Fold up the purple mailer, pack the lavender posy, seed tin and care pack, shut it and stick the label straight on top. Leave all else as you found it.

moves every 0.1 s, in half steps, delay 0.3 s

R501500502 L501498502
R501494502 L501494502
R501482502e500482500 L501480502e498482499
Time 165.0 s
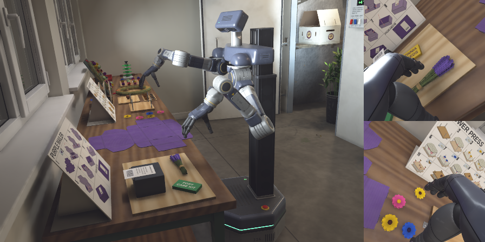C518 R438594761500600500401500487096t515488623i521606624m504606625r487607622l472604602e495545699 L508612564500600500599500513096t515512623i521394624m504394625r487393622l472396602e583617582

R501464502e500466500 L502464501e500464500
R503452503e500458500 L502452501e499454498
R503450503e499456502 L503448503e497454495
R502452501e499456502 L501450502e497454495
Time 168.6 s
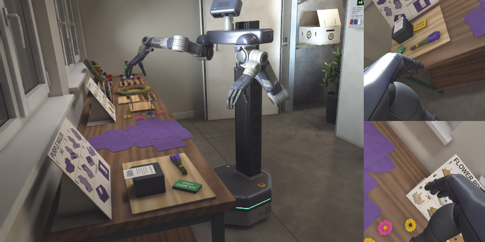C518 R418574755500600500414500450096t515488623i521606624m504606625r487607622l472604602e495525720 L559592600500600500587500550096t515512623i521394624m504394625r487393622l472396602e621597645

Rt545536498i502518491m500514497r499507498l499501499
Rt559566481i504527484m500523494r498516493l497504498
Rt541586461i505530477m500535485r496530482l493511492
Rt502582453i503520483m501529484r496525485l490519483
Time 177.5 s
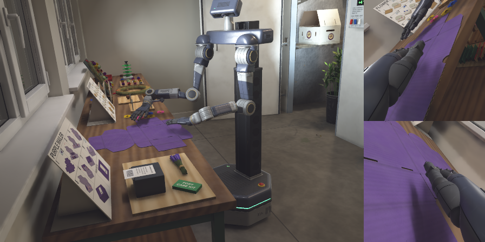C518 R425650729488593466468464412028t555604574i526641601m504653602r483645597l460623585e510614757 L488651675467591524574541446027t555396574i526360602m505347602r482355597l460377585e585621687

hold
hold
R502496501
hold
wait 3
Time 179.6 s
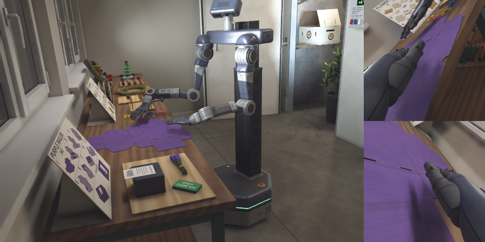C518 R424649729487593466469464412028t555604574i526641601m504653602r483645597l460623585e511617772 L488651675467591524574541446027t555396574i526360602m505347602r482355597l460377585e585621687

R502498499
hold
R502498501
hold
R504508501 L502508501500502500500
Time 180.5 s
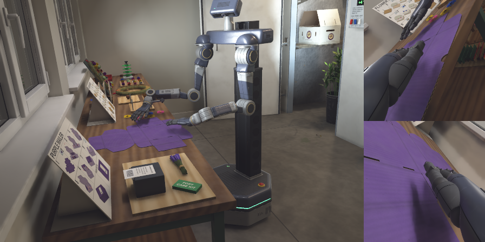C518 R425651729488593466468464412028t555604574i526641600m504653602r483645597l460623585e512618773 L488652675467591524573541446027t555396574i526360602m505347602r482355597l460377585e585621687

R526518505500502500500i501502497 L523518500500502500500
R545508509500504500500i501501498m500499502 L539510503499504498500i501499498
R561506511502504499500i502501499m501499502r500499501 L551506504499506498500
R571504514502504499500 L560506502499506498500i503499499m500502502
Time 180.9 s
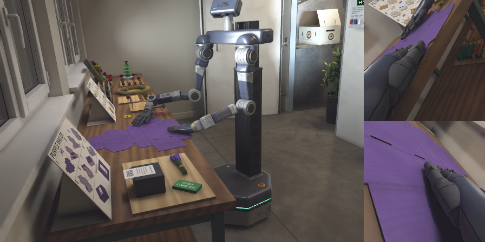C518 R427660729487593465467463413030t555604574i525643597m504654600r482645597l460623585e515619774 L490661674466591525573542446030t555396574i525356597m504346601r482355597l460377585e586621688

R575504513502504499500i503500499r500499502 L565504504499506498500i503500499
R580504512502504499500i502500498 L567504504497508497500i503500499m500502503r501501502
R582504512502504499500 L568504502497508497500i502500498
R580504512502504499500i501500499m502497503 L566504502499508498500i501502501m501503504r501502503
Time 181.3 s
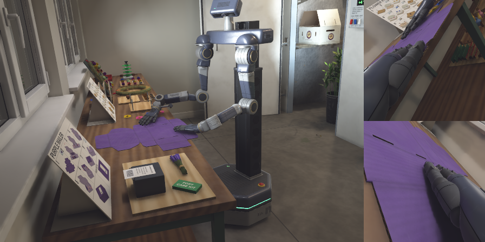C518 R441661732485593465463462415031t555604574i527645596m504655600r482646596l460623585e531621778 L502662675467591526571542443031t555396574i526355595m504345600r482354596l460377585e592621693

R574504510502502499500i501499499r501498502 L562502503i501502500m502503503r501501501
R568504511502502499500i501500498m502496504 L555502503499506496500i499502503
R559504510502502499500i502501497 L549504503499506496500m502503504r501501501
R546504507i502502496m501497504 L537504502499506498500m502504505r501502502
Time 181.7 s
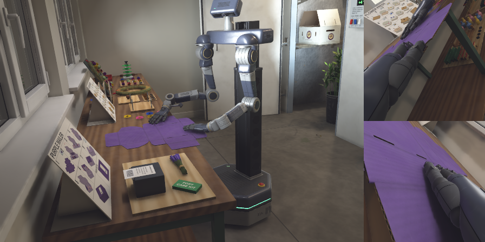C518 R455661734484593466460462416031t555604574i527644596m504655600r482646597l460623585e545621782 L514662675468591527568542440030t555396574i528356594m503345600r482354596l460377585e595620698

R526504503i502502495m501497504 L520502502i499502503r501503503
Ri502503494 Li499500501m502505505r501503503
Ri501503494m502496505 Li499501502r501503503
R504504499502500499500i501504493 Li499502502
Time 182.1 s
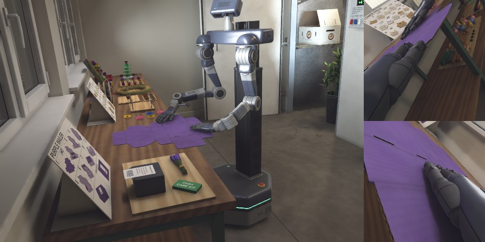C518 R466661736483592466458462417030t555604574i527644596m504654601r482645597l460623585e557618786 L522662675469591528566542438030t555396574i528356595m504345601r482354596l460377585e597620702

Ri499502497m502496505r502498503 Li499502503
Ri499500499m502497504 Lm502504505r500503504
R497492503i499500500 Li499502502
R483466508502496499500i499500500m502496504r501499501 Li499502502
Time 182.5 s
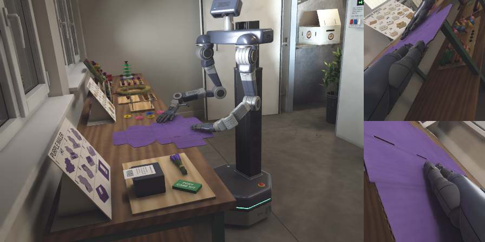C518 R466661736483592466458462418032t555604574i528646594m504655601r482646597l460623585e558617787 L522662675469591528566542438030t555396574i527356596m504346601r483355597l460377585e597620702

R460452518500494500500i499500500m501496504r500499501 Li499500500m502504504
R431466533498494501500i500501498m499500499r499500499 Li500499499
R412490542496492501500r499501499 Li501499499r501501501
R403498543496492501500m498503497 Lm500501501
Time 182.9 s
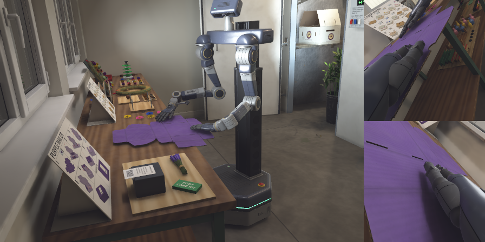C518 R463656737483593466459462417029t555604574i527644596m506651605r483644599l460623585e556618786 L523662675469591528566542438028t555396574i526358599m505348604r482356599l460377585e598620702

R403504535496490501500i500502498 L501502502r501501500
R402514516498486501500 L502506501499500498500m499500500
R407522491499480502500i500502497r500500499 L502508499497502495500r500501500
R420526461499476502500r500499500 L501508498495504495500m499500500r500502502
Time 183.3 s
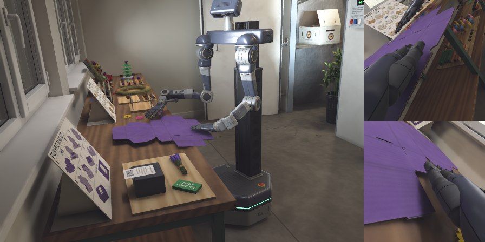C518 R443654745485591462465459416029t555604574i527643598m505653602r482645597l460623585e535621778 L523662675470591528567541438028t555396574i527357597m506349604r483356599l460377585e598620702

R442522434500472500500i500499500 L501506498
R468512412502472501500i500499501 Lm500499500r500502502
R492504402501476502500r500501500 L502502499498500499500m500499499r501502503
R510500399499484502500 Lm500499499
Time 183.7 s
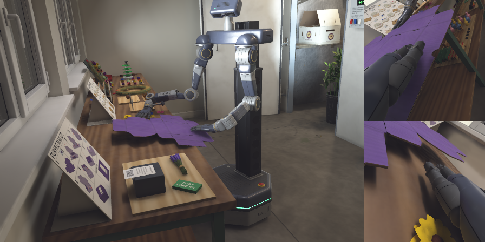C518 R423659738493590458482457411030t555604574i527645595m504654602r483644598l460623585e502614774 L523664675473592527567538436028t555396574i527356597m505348604r482356598l460377585e597620701

R517498401500490500500 Lr500502503
R521498402500492500500r500500499 Lr500501502
R519498418r500501498 Lm500498497r500500501
R510500457 Lm500498496
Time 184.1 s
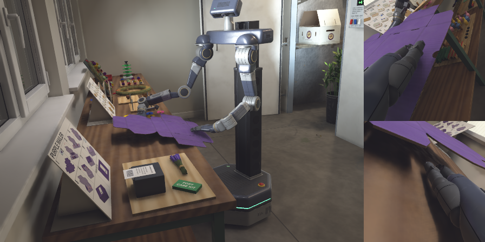C518 R423660719498591458494458409030t555604574i527644596m504654602r482646597l460623585e496610770 L523664675472592526567538436028t555396574i527356597m505348605r483356598l460377585e597620701

Rr500501498 Lr500502502
Rr500502497 Lm499498496r500504504
R501498502 Lm499498495
Rr499503497 L499490502r500501500
